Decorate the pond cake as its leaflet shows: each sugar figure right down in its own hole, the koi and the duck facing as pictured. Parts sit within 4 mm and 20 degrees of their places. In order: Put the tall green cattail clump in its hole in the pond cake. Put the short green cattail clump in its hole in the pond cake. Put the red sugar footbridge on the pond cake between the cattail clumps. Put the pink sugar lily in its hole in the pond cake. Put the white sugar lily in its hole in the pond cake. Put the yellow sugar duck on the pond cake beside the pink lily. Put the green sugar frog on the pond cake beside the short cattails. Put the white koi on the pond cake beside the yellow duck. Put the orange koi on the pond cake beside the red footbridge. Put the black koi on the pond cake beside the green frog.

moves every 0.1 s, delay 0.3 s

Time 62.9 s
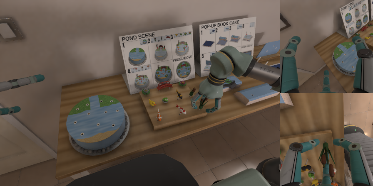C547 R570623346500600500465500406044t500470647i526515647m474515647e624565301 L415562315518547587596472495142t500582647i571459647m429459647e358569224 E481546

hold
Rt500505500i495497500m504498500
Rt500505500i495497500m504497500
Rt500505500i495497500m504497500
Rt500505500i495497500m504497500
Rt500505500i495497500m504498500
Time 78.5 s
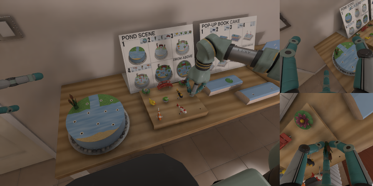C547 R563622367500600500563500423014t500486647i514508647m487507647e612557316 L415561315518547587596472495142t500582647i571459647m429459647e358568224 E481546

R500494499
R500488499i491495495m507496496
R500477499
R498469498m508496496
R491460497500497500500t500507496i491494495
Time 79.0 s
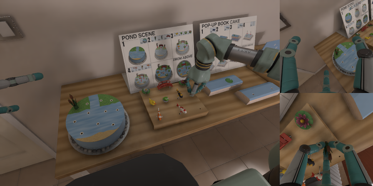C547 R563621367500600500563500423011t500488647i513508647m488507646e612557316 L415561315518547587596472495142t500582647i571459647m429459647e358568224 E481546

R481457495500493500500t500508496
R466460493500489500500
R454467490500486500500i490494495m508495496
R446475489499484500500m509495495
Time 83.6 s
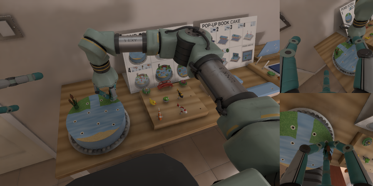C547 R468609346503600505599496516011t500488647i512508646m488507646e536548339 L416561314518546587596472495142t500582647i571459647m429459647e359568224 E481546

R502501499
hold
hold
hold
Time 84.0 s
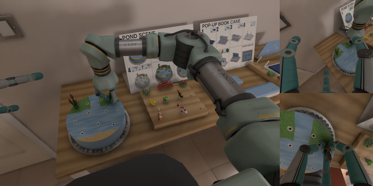C547 R468612346503600505599496516011t500488647i512508646m488507646e536551339 L416561314518546587596472495142t500582647i571459647m429459647e359568224 E481546

Rt500507497i492494496m507496497
Rt500502499i497498499m502499499
Rt500499500i501500500m499500500
Rt500498500i502501500m498501500
Rt500497500i503502500m497502500
Rt500496500i503502500m496502500
Rt500487500i510506500m490506501
Rt500486500i510506500m489506501
Rm491505500
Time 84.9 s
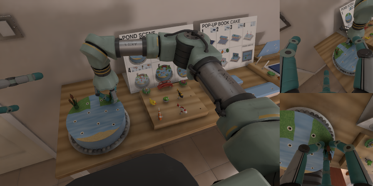C547 R468612346503600505599496516015t500486647i514508647m487507646e537551339 L416561315518546587596472495142t500582647i571459647m429459647e359568224 E481546

Ri504502500
hold
Rm499501500
R501498499
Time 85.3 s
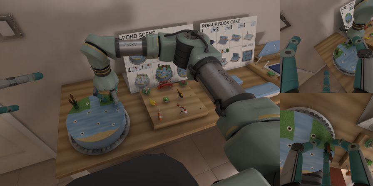C547 R468612346503600505599496516037t500473647i523514647m477513647e537551339 L416561314518546587596472495142t500582647i571459647m429459647e359568224 E481546

R501492499
R501485499
R501473499
R503465500
R513459506500502500500
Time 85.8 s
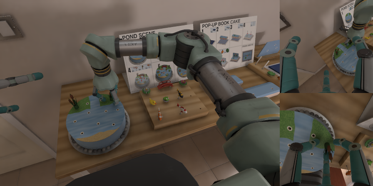C547 R468612346503600505599496516043t500470647i526515647m474515646e536550339 L416561314518546587596472495142t500582647i571459647m429459647e359568224 E481546

R526461513500503500500
R541470520499506500500
R551482525499507501500
R557492527499508501500e548500500
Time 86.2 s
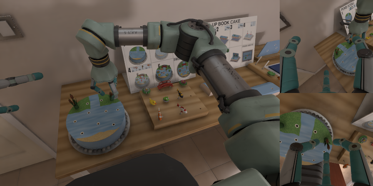C547 R469600347503600505599496516043t500470647i526515647m474515646e538543339 L416561314518546587596472495142t500582647i571459647m429459647e359568224 E481546

R558497528499508501500e546506499
R557501528499508501500e544507497
R556504528499508501500
R556507528499508501500
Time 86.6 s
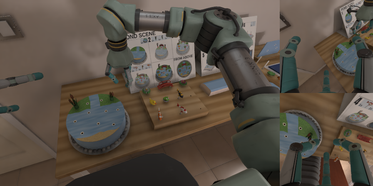C547 R485593356502600504600497508043t500470647i526515647m474515646e553538339 L416561315518546587596472495142t500582647i571459647m429459647e359568225 E481546

R556509528499509501500
R556513528499509501500
R554517527499509500500
R548522524499508500500
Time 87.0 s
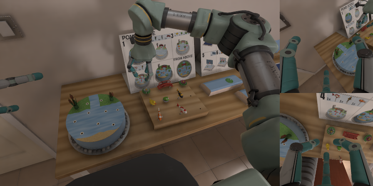C547 R505594367501600502600499498043t500470647i526515647m474515646e569540337 L415561314518546587596472495142t500582647i571459647m429459647e359568224 E481546

R540526519499508500500
R528527513500507501500
R516526506500505500500
R506516502500503500500
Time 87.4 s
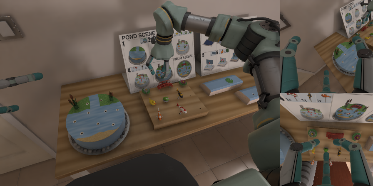C547 R524600377501600500599499486043t500470647i526515647m474515646e580543335 L415561314518546587596472495142t500582647i571459647m429459647e359568224 E481546

hold
R500500499
hold
hold
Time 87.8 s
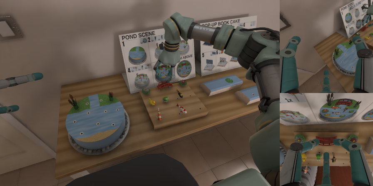C547 R531610381500600500598500479043t500470647i526515647m474515646e584549334 L415561314518547587596472495142t500582647i571459647m429459647e358568224 E481546

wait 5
R499504499501500500500t500494500i505503500m495503500
R499510499
R499517499
R500520499m498501500
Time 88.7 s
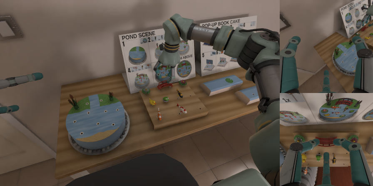C547 R531610381500600500598500479043t500470647i526515647m474515646e584549334 L415561314518546587596472495142t500582647i571459647m429459647e359568224 E481546

R501518498
R501512499
R501505499
R500501499
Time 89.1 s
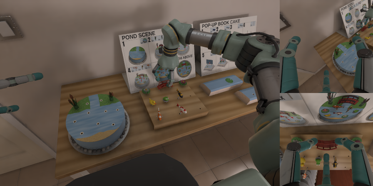C547 R531614381500600500598500479054t500465647i530518647m470518646e584552334 L415561314518546587596472495142t500582647i571459647m429459647e359568224 E481546

hold
hold
Rt500506500i495497500m504498500
hold
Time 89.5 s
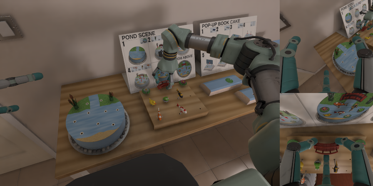C547 R531619381500600500598500479055t500464647i531518647m469518646e584554334 L415561314518546587596472495142t500582647i571459647m429459647e359568224 E481546

Rt500506500m504498500
Rt500506500i495497500m504498500
Rt500506500i495497500m504498500
Rt500506500i495497500m504498500
Rt500506500i495497500m504497500
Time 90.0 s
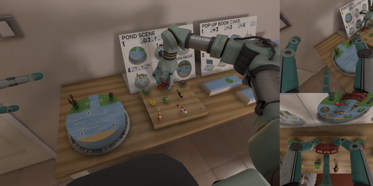C547 R531619381500600500598500479045t500470647i526515647m473516646e584554334 L415561314518546587596472495142t500582647i571459647m429459647e359568224 E481546

Rt500506500i495497500m504497500
Rt500506500i495497500m499500500
Rt500506500i495497500m499500500
R501499499t500502499i498499499m502498499
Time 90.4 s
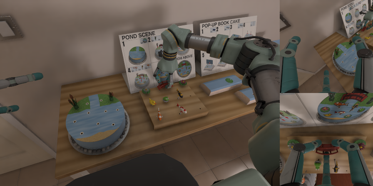C547 R531619381500600500598500479033t500477647i521512647m477514647e584554334 L415561314518546587596472495142t500582647i571459647m429459647e359568224 E481546

Rt500504498i496498498m509494497
Rt500505497i494497497m512493496
hold
R501496499i494498497m509496497
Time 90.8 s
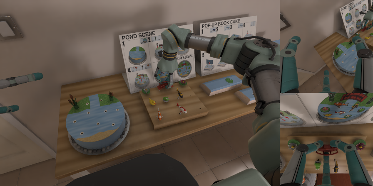C547 R531619381500600500598500479028t500482647i517509647m475514647e584554334 L415561315518546587596472495142t500582647i571459647m429459647e359568224 E481546

R501492499i494499498
R500483500
R500473499
R496463497
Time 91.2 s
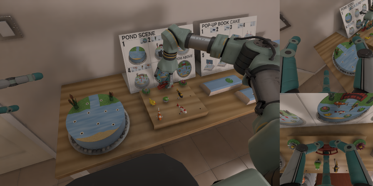C547 R531619381500600500598500479025t500483646i516508646m477513647e584554334 L415561315518546587596472495142t500582647i571459647m429459647e359568224 E481546

R489455494
R478454490
R466457486t500502499i494500498m508495497
R457463482500499500500
